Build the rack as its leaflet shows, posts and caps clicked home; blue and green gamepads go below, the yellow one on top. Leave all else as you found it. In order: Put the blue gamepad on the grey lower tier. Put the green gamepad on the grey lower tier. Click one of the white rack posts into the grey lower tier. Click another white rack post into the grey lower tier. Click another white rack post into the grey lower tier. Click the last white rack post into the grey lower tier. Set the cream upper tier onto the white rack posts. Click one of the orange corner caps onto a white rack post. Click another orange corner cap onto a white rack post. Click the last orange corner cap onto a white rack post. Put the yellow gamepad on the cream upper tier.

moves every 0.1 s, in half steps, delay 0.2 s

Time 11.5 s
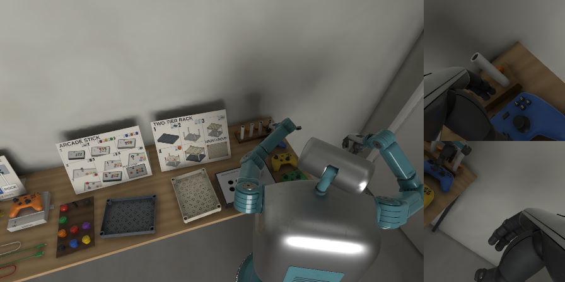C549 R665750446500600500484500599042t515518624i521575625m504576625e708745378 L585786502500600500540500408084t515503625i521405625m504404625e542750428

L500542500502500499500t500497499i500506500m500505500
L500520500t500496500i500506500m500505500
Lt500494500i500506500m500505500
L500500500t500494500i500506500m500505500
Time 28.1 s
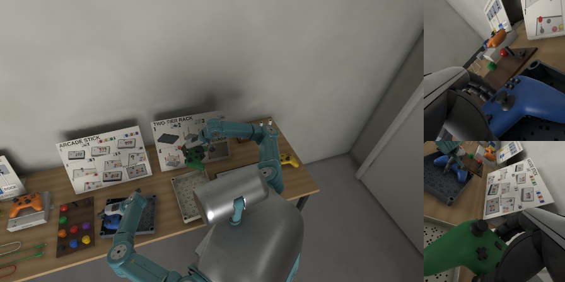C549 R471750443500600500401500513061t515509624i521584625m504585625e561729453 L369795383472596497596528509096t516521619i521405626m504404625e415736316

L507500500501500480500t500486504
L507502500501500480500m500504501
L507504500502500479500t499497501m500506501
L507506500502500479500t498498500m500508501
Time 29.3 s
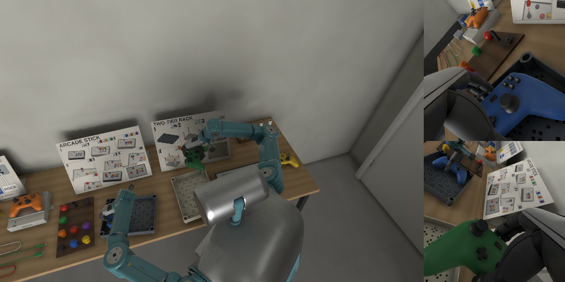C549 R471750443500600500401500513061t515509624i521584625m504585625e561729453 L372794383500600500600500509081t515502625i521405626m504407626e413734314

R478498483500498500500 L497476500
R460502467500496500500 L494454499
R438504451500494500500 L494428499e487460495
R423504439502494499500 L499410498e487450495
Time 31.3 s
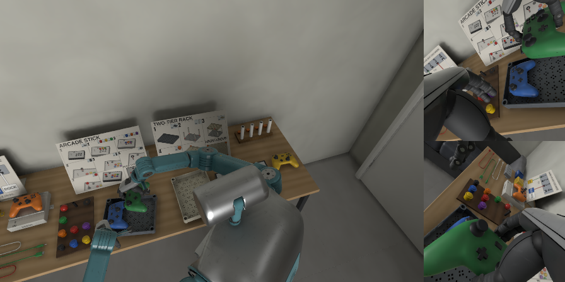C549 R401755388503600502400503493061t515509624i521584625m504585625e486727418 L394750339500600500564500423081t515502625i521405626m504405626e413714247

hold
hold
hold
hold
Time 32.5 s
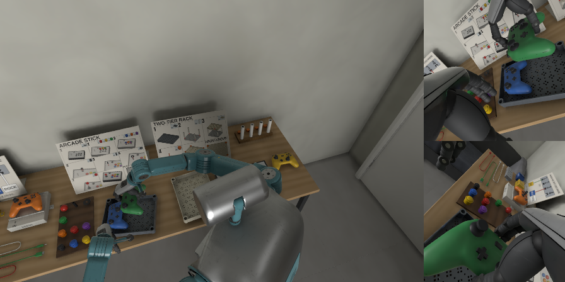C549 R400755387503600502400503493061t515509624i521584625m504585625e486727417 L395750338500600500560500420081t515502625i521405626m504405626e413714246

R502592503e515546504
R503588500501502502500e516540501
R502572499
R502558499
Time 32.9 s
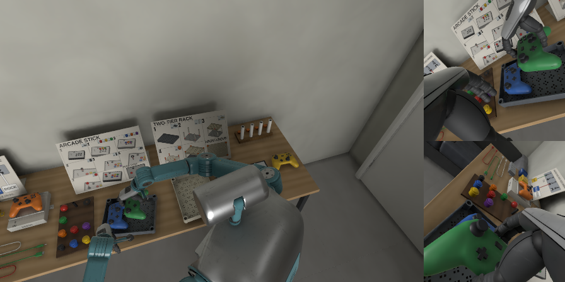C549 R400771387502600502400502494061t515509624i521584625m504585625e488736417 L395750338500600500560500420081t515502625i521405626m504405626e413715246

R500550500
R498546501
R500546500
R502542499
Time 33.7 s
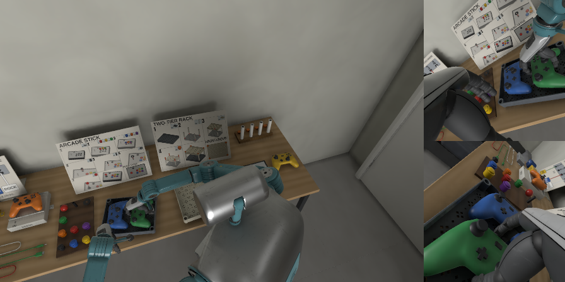C549 R400794387501600503400501494061t515509624i521584625m504585625e491746414 L395750338500600500560500420081t515502625i521405626m504405626e413714246

hold
R500504500t502520498i499488499m500492499
R500502500t501507500i500496500m500497500
Rt500499500i500501500m500501500
R500500500t500499500i500501500m500501500
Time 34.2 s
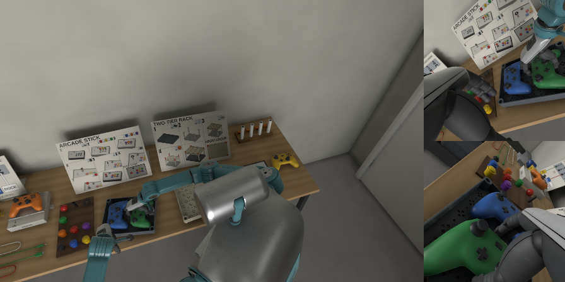C549 R400794387501600503400501494062t516508624i521585625m504586625e491747414 L395750338500600500560500420081t515502625i521405626m504405626e413714246

Rt500499500i500502500m500502500
Rt500499500i500502500m500502500
R500494500t500496500i500504500m500505500
R500474500m500503500
R500448500m500501500
R500424500t500499500
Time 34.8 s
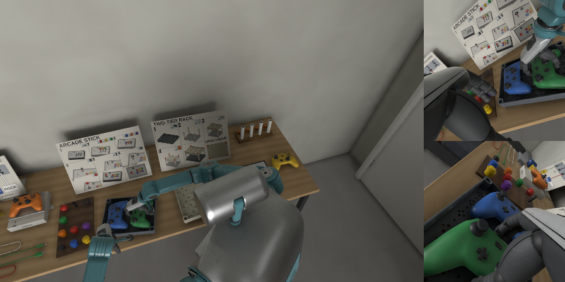C549 R400793387501600503400501494070t515504624i521589625m504590625e491746414 L395750338500600500560500420081t515502625i521405626m504405626e413714246

R500406500e487454516
R500394500e486444515
R500392500t500501500
R500408500
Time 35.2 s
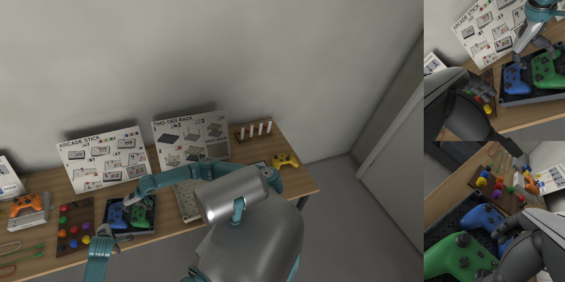C549 R400779387501600503400501494072t515503624i521590625m504590625e490740417 L395750338500600500560500420081t515502625i521405626m504405626e413714246

R500434500
R500464500
hold
hold
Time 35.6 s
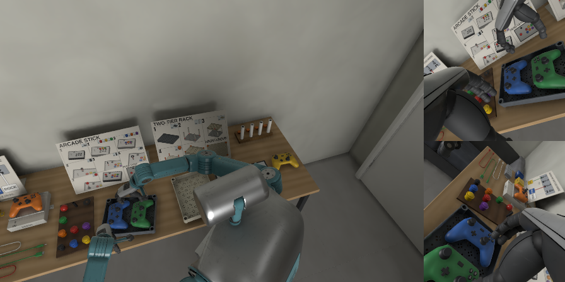C549 R400760387501600503400501494072t515503624i521590625m504590625e487730418 L395750338500600500560500420081t515502625i521405626m504405626e413714246

hold
R514500517500502500500t500506500i500494500m500494500 L511502529500506500500t500495500i500505500m500505500
R531498534t500511500i500488500m500489500 L524506562500510500500t500490500i500510500m500511500
R550498553498504501500t500512500i500487500m500488500 L535508591500514500500t500489500i500511500m500511500
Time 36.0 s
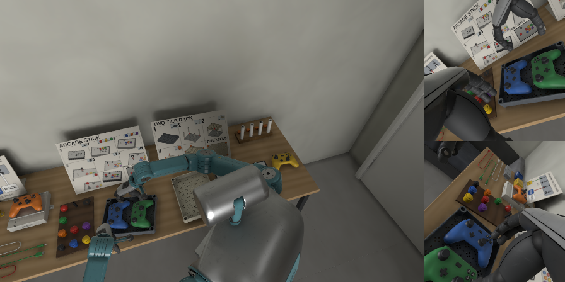C549 R401758388501600503400501495069t515505624i521589625m504589625e488730419 L396750339500600500559500419079t515501625i521406626m504406626e412715248

R559496563498504501500t500501500i500499500m500499500 L541510606500516500500t500490500i500511500m500512500
R567494568497504500500t500507500i500496500m500498500e562510567 L545510613500516500500t500490500i500511500m500505500e470504610
R568494569497504500500t499500500i500497500m500497500 L545510613501516502500t500491500i500505500m500506500e479500613
R570494571499504498500t500504500m500495500 L543508614501516502500t500498500i500504500m500504500e489502613
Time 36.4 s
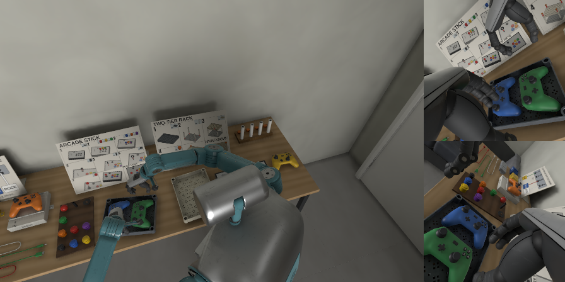C549 R411758399500600502400500497052t515513624i521580625m504581625e495733428 L403752358501600500551499414055t515489625i521419626m504420626e407716262

R568494569499504498500t500505500i500497500m500498500 L542510612500516500500t500497500e498504612
R564494567497504500500t501516498i500491499m500496499 L544510611500518500500t500496499i500505499m500502499e507504610
R560496561t500501500i500499500m500499500 L541510606503516500500t500499500i500501500e513504598
R546498548500502500500i500502500 L534508586503512500500t500499500
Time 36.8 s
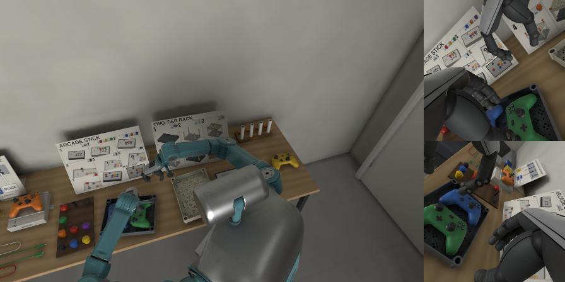C549 R426756414500600501400500500042t515519624i521575625m504576625e510734440 L412754382501600499540499409043t515483625i521424626m504424626e404716287

R533498533500502500500 L523506560501510502500t500501500
R517498517 L512502531
hold
L500500500
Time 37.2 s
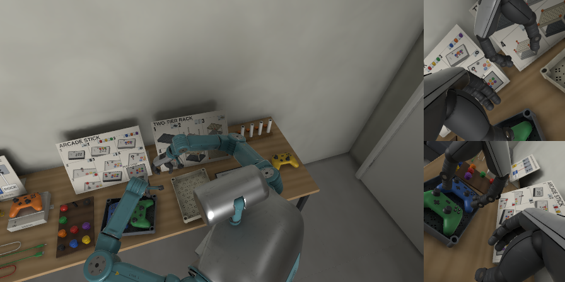C549 R435756423499600500400499502041t515519624i521575625m504575625e522735447 L419755398500600499532499405041t515481624i521425626m504425625e407717305

L500500500502500499500
L500500500 B500499499
B499493490
B497482475
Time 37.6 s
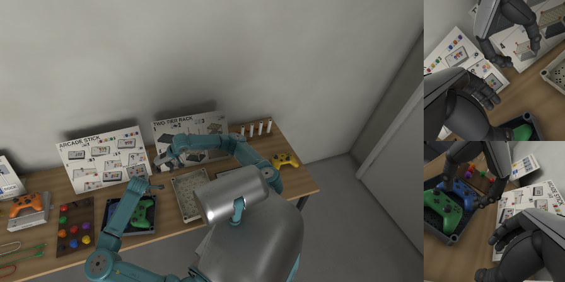C549 R435755423500600500400500502041t515519624i521575625m504575625e522735447 L419755399500600500532500405042t515482624i521425626m504425625e407717306

B494471458
B492462445
B491457438
B491456437
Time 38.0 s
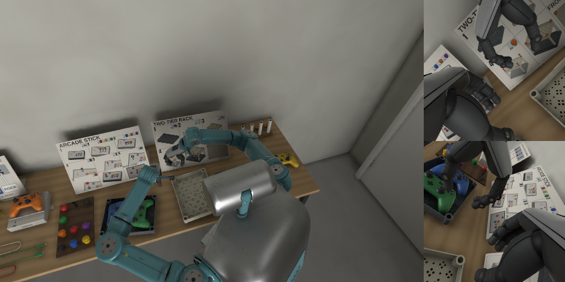C549 R452756438500600500401500511041t515519624i521575625m504575625e537735452 L434756415501600500523500403042t515482624i521425626m504425625e412717319

B491460441
B493467451
B495477466
B498489483
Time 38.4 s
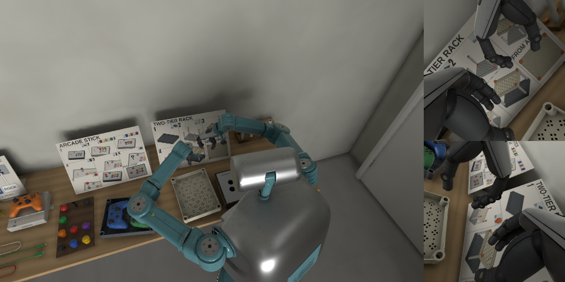C549 R491756464500600500404500530041t515519624i521575625m504575625e577735461 L469755445500600500504500400042t515482624i521425626m504425625e429717355

B500494490
B503488482
B504476464
B505465448
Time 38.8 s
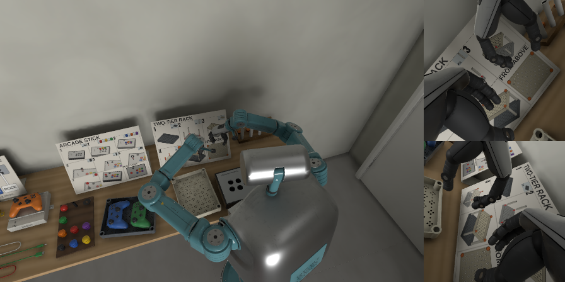C549 R505755470500600501407500536041t515518624i521575625m504575625e596735463 L481755453501600500497500400042t515482624i521425626m504425625e439717370

B506458439
B506456436
B505458438
B505463446
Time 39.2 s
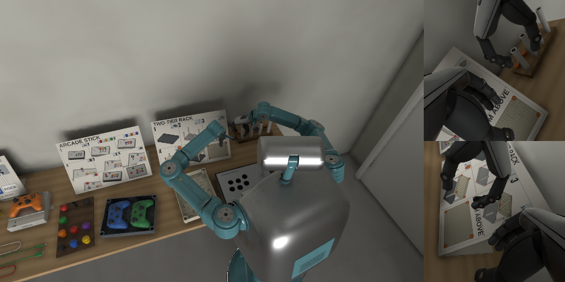C549 R543756490500600500415500552041t515518624i521575625m504575625e631735466 L517756477500600500480500402042t515482624i521425626m504425625e460717403

B504472459
B502483475
hold
hold
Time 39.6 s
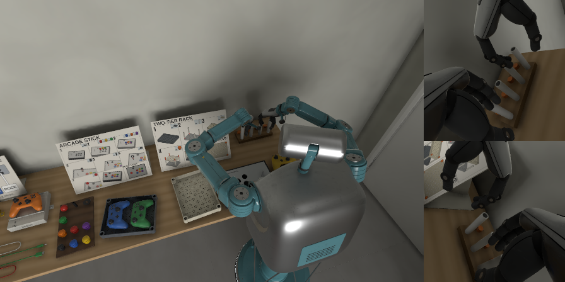C549 R574756500500600500422500563041t515518624i521575625m504575625e657735464 L546756490500600500467499406042t515482624i521425626m504425625e479717424

hold
hold
hold
hold
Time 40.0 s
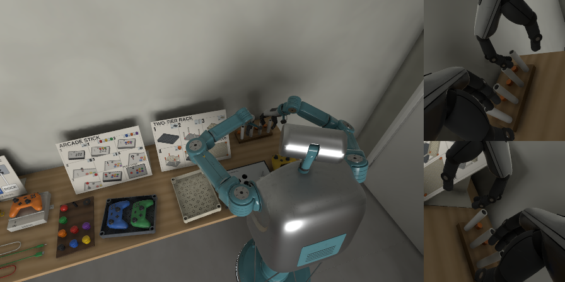C549 R573755499500600500422500563041t515518624i521575625m504575625e656735464 L545755490500600500467500406042t515482624i521425626m504425625e479717423

hold
R495500521 L493500522
R490500544 L489500547
R484502568500502500500 L484500570
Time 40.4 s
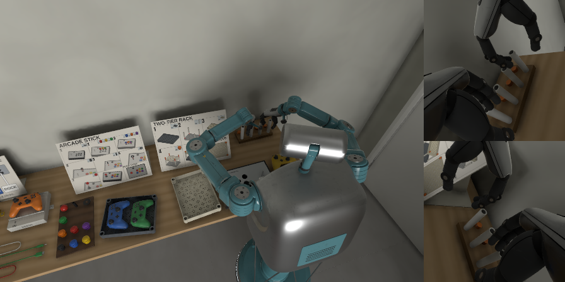C549 R573755499500600500422500563041t515518624i521575625m504575625e657735464 L545755490500600500467500406042t515482624i521425626m504425625e479717423

R480506580 L479504581500502500500
R482524572500502500500 L480524575
R486544556 L484546560
R492548537 L489550540503500500500
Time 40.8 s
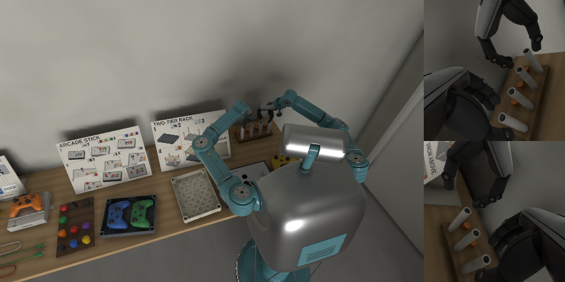C549 R570757514500600500423500564041t515518624i521575625m504575625e649733466 L542756505500600499466499406042t515482624i521425626m504425625e485717427

R497540520 L493540522
R497522507 L497522507
hold
R500500500 L500502500
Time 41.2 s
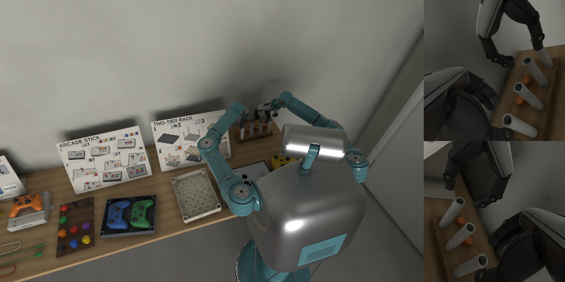C549 R568766521500600499423500564041t515518624i521575625m504575625e644735466 L540766512500600500466500406042t515482624i521425626m504425625e491722430

hold
R500504500t500503500i500498500m500497500 L500504500t500497500i500504500m500502501
R500522500t500506500i500496500m500495500 L500520500t500495500i500506500m500504501
R500540500500502500500i500496500m500495500 L497540500t500495500i500506500m500505500e499514498
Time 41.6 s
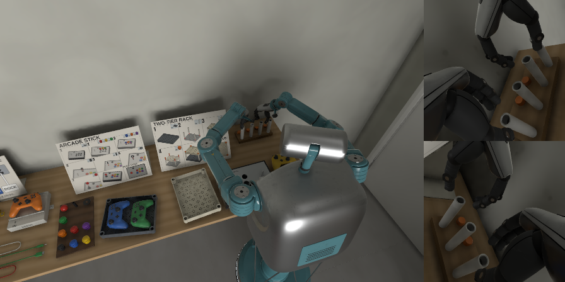C549 R568766521500600500423500564041t515519624i521575625m504575625e644736466 L540766512500600500466500406041t515482624i521425626m504425625e491723430

R500548500t500505500i500496500m500495500 L498548501t500496500i500506500m500506500
R500544500t500504500i500496500m500495500 L498544501t500496500i500506500m500506500
R502528499t500504500i500496500m500495500 L502526499t500496500i500506500m500505500
Rt500504500i500496500m500495500 Lt500496500i500506500m500506500
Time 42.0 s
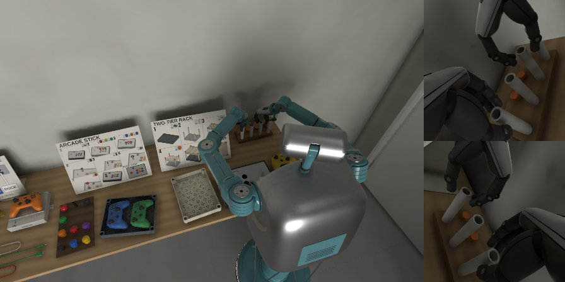C549 R568774521500600500424500565029t515525625i521570625m504569625e644739465 L539774512500600500466500406029t515476624i521433626m505431626e491725429

R500500500t500505500i500496500m500495500 L500500500t500496500i500506500m500506500
Rt500505500i500496500m500495500 Lt500496500i500507500m500506500
Rt500504500i500496500m500495500 Lt500495500m500506500
Rt499500500i500496500m500499500 Lt499500500i500501499m500506500
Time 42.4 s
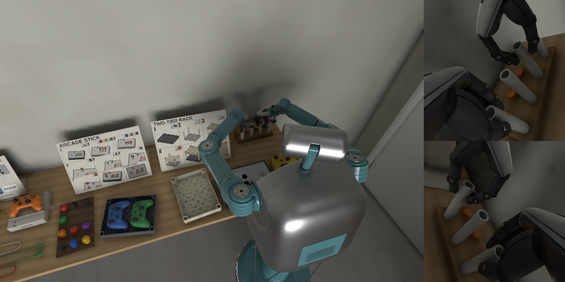C549 R568776521500600500424500565018t515530625i521565625m504562625e645741464 L539776512500600500466500406018t515472624i521440626m505439626e491727429

Ri500495500 Lm500506500
Rt500507498i500498499m500498499 Lt500492498i499507498m500501499
Rt502515496i499495498m500495498 Lt501484496i499511497m500502498
Rt502514496 Lt502481495i499512496m500503497
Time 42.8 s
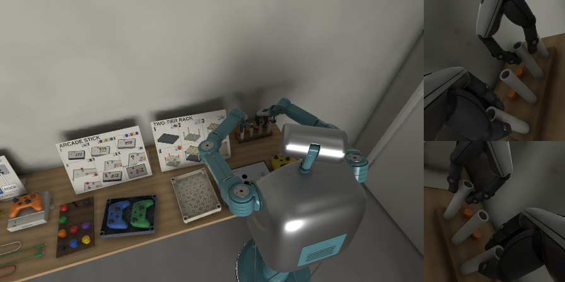C549 R568776521500600500424500565016t515530625i521561626m504561626e645741464 L539776512500600500466500406015t515474625i521441626m504444626e491727429

Rt501513496i499493498m500495498 Lt502483495
R500496500t501513496i500492497m500494498 L500498500i499512496
R500480500i500491497 L500478500
R500460500 L500456500
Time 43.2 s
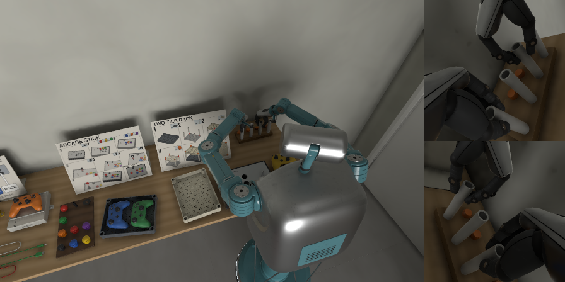C549 R568776521500600500424500565013t516533624i521562625m504560625e645741464 L539776512500600500466500406013t515471624i521443626m504443625e491727429

R500446500 L499440498
R500438500 L500428500
R500420500e496456512 L500408500
R499402498e493444515 L499390496i499514495m500505498
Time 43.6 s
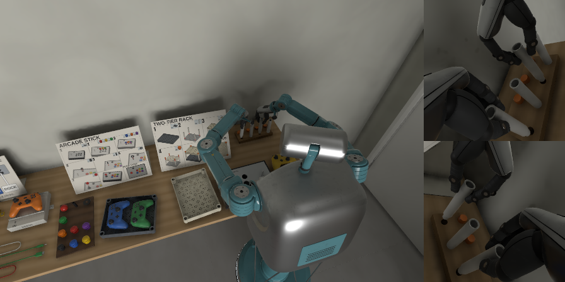C549 R568765521500600500424500565013t516533624i521562625m504560625e644736466 L539764512500600500466500406013t515470624i521442626m504443625e490722430

R494394495 L489386478e487438495
R480398485 L477400457t503483496e463446479
R453422467 L459434431t503482495i499514495
R427452449 L444472407t503480494i498516494m500505498
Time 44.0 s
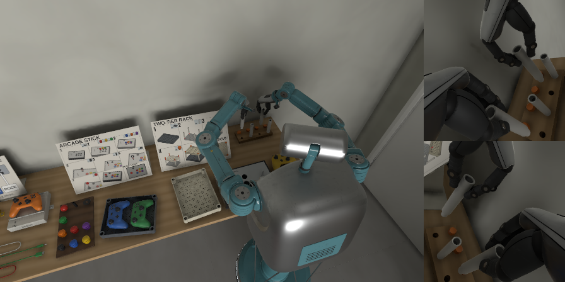C549 R567747520500600500424500565013t516533624i521562625m504560625e643727468 L538744509500600500466500406013t514471624i522443626m504443625e489713429

R411478440 L437494397t504479493i498517493
R409494437500498500500 L439500393498498501500
R412500437 L439502393
R416500440 L443502398e430500415
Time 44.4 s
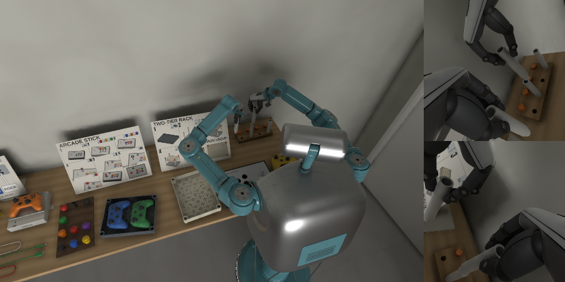C549 R551738509500600500424500564013t516533624i521562625m504560625e632720469 L526737490500600501466501406012t515470625i521443626m504444625e472710418

R431500451 L454504417
R453500467 L466504441
R477500485 L484502470
hold
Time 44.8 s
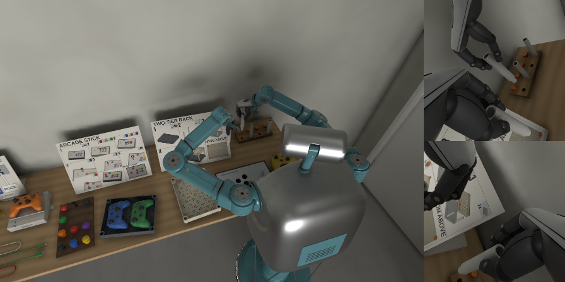C549 R534738497500600500423500564013t516533624i521562625m504560625e618719467 L515738470499600501467501406012t515470624i522443626m504444625e456711399

L500500500
L500500500
B500501501
B498507510
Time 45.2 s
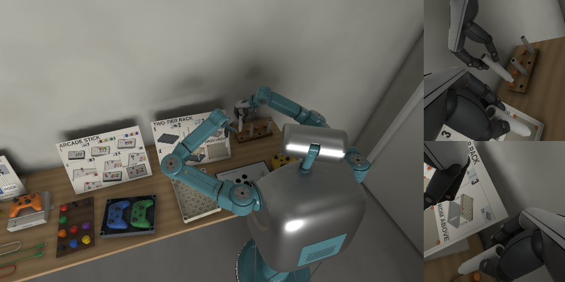C549 R534738496500600500423500564013t516533624i521562625m504560625e617719466 L514738468499600500467500406012t515470624i522443626m504444625e456711398

B496518526
B493529543
R491500494502500499500 B490538555
B488542561
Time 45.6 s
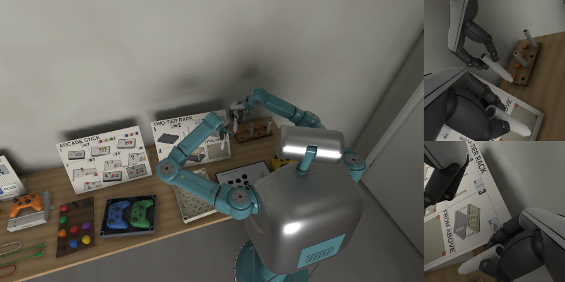C549 R517738489500600500419500558013t516533624i521562625m504560625e603719465 L500738459499600500474500403012t515470624i522443626m504444625e447711384

B488541561
B490537554
B492529542
B495517526
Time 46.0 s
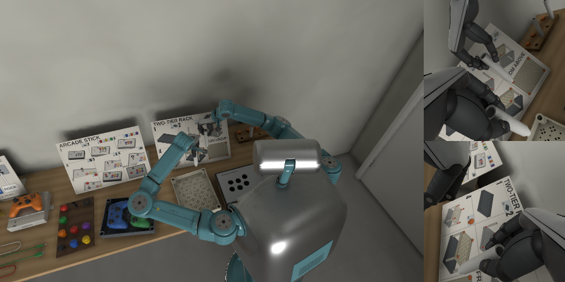C549 R478738463500600500409500542013t516533624i521562625m504560625e567719456 L467738431500600500492500400012t515470624i522443626m504444625e428711348

Li498518492 B499507512
B501508513
B502518528
B502531546
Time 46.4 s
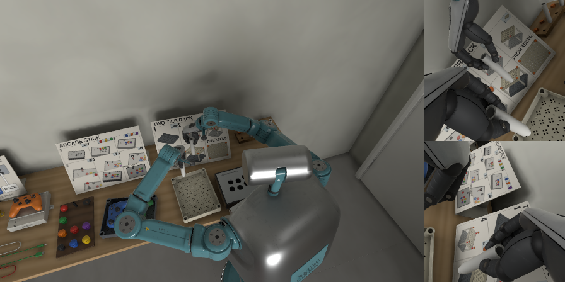C549 R467738455500600500407500537013t516533624i521562625m504560625e555719452 L458738422499600500498500400012t515470625i521443626m504444625e424711336

B501540558
B501543562
B502541560
B502535552
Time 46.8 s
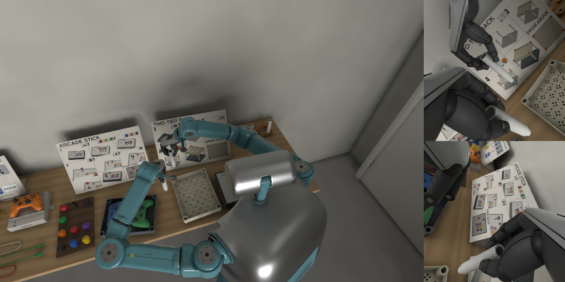C549 R435738428500600500402500521013t516533624i521562625m504560625e523719441 L431738394499600500515500401012t515471625i521443626m504444625e413711305

B501526538
L504500502500500500500 B500514521
hold
hold
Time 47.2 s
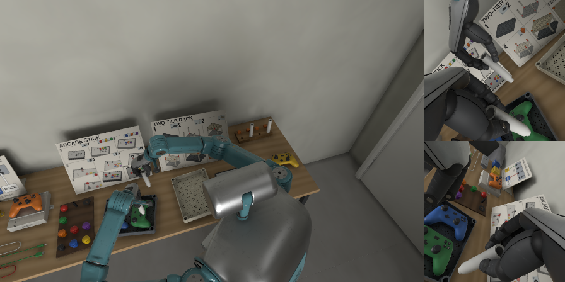C549 R415738405500600501400500509013t516533624i521562625m504560625e501719429 L415738371500600500527500404012t515471625i521443626m504444625e408711280

hold
hold
hold
hold
